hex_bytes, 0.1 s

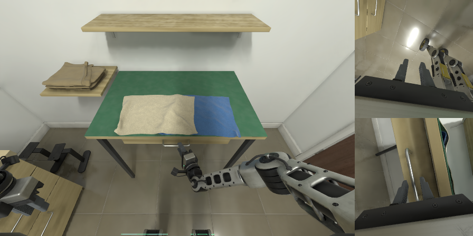R 13 630 327, -38 22 90, 0 -97 24, 31. L -412 464 43, 5 98 -20, 97 0 24, 30. Base. Head 0 50. Camera 1349, 0 77 64, 100 0 0

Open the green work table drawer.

8037FF859800800800B90800800800800800800BAF800800800800800
